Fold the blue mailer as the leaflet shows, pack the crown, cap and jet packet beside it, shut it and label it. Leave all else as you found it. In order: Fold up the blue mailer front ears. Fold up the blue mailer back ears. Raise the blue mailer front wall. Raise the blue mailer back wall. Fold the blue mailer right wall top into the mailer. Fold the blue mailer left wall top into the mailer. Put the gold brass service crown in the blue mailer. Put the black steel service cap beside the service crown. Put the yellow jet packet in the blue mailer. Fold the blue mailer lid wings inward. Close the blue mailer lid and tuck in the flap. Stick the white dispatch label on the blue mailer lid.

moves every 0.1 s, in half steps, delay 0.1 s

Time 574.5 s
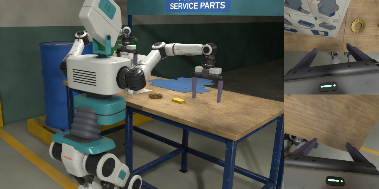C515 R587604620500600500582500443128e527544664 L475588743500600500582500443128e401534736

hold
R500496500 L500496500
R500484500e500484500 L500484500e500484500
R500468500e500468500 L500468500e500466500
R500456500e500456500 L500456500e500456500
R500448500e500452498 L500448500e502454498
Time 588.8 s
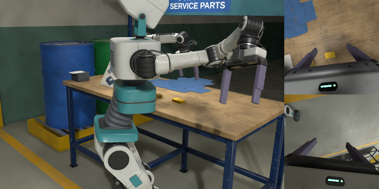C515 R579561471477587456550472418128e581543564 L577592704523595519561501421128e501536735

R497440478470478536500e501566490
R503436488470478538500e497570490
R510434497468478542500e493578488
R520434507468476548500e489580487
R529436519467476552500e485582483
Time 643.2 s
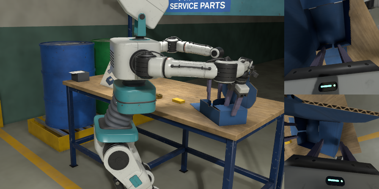C515 R615615606493596527522527406070e582544526 L607613657501600500402501479053e547540702

R512538503466500492500e512492573
R506546498470500492494e507500562
R505546490480500493494
R505542488490500497500
R503536486496502500494
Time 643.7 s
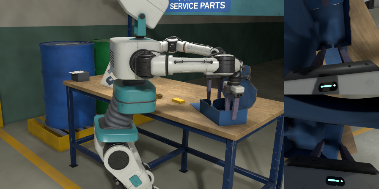C515 R617625606500600501523501403060e584545539 L607613657501600500402501479053e547540702

R503524490
R504512494500500500494
R502506496
R502502494500500500494
R504500492
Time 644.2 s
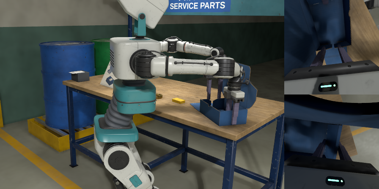C515 R618630604500600501522501403043e584547538 L607613657501600500402501479053e547540702

R504500492500500500494
R504500492
R504500492498500500494
R504500492
R505500490498500500494
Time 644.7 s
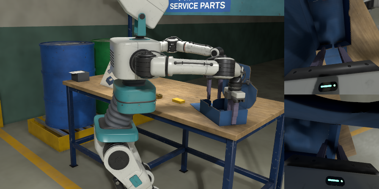C515 R618629602500600501523501403033e584547537 L607613657501600500402501480053e547540702

hold
R505502490498502500494
R503502490
R504502492498502500494
hold
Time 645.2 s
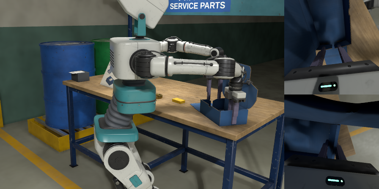C515 R618629601500600502523502403025e584547535 L607613657501600500402501480054e547540702

R504502496496500500494
hold
R502502498498502500494
hold
R502502500498502500494
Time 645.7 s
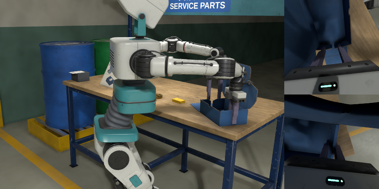C515 R618629600500600501523502403018e584547535 L607613657501600500402501480054e547540702

hold
hold
hold
R502502502498500500494
hold
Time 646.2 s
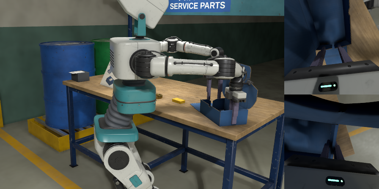C515 R619629600500600501523501403015e584547535 L607613657501600500402501480054e547540702

hold
hold
R500502504500502500495
hold
R500502506500500500496
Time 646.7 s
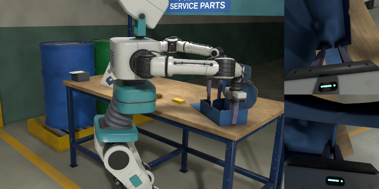C515 R619629600500600500523500403011e584547535 L607613657501600500402501480053e547540702

R500502506
hold
hold
R500502508502502500497
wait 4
R500506508
R500510508
R500514508
R500518508
R500522508
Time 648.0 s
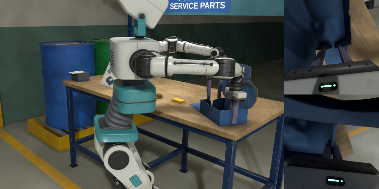C515 R619629600500600500523500403009e584547535 L607613657501600500402501480054e547540702

R500526506
R498530506502502502507
R498532506
R498530506500502502507
hold
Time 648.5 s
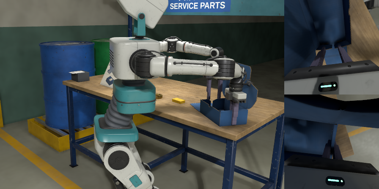C515 R619631600500600500523500403010e584548536 L607613657501600500402501480053e547540702

hold
L498516502
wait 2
R498514504500502502504 L494486502500486502494
R500512500 L490460507500470502500
L491458515500464500500
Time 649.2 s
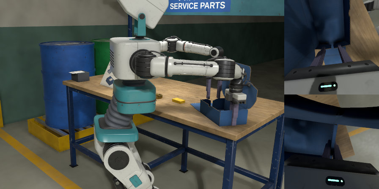C515 R619631600500600500522500403010e584548535 L605609657500600500405500469054e546538703

R500510498500500500500 L489476525500466500500
L490490533500466502494
L488496535500464502500e483488521
L488498533500464500494
L490498533500466500500
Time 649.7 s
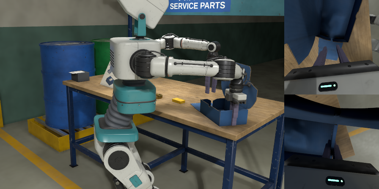C515 R619631600500600501523501403009e584548535 L602605665500600500420500440035e541535709

L490498535500466500497
L490500535500466500494
L488504535500466502500
L490508537500464502496
R500512498 L490512537500464500500
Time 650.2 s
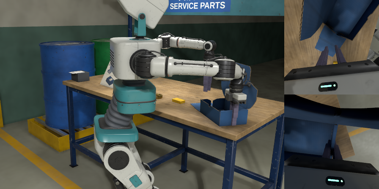C515 R619631600500600500523500403009e584548535 L599606675500600500444500417025e536536715

L490514537500466500495
L490518537500466502500
L492524538500466502495
L494526538500466500500e481504517
R500514498 L494528538500466500495
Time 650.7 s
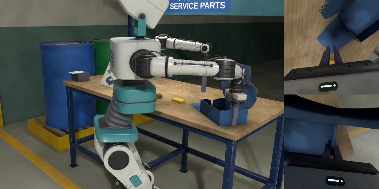C515 R619631600500600500523500403009e584548535 L596611685500600500474500403015e531538720

L492526538502464500500
L492528540502464500500
L492528538500466500500
R500516498 L492528538500466500497
L494528538500466500500
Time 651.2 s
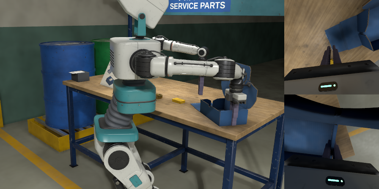C515 R619631600500600500523500403009e584548535 L594618696500600500507500400004e526541725

L494528536500468500497
L497518522500480500500
L500506508
hold
hold
L498534498
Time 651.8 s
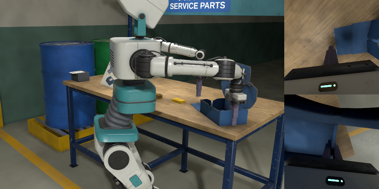C515 R619631600500600500523500403009e584548535 L593622701500600500523500403000e523543726

L494564496e502518498
Re500502500 L494556496
L502528494500498500500
L505512484
L509504476
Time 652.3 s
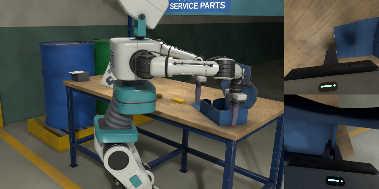C515 R619631600500600500523500403009e584547535 L592632700500600500523500403000e525546725

L507502478
L503500490
L503486490502502500500
L503470488504502502500
L507456482506500502500
